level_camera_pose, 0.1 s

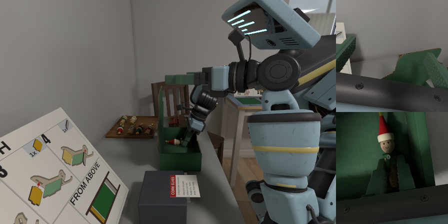R 66 377 684, -41 91 0, 1 0 100, 17. L 34 66 455, -87 7 49, 50 6 87, 110. Base. Camera 396, -1 33 94, 100 2 0
R517594421459591500501500600017 L509516364413507549550506587110 B500500500

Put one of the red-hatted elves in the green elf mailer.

R517594421459591500501500600031
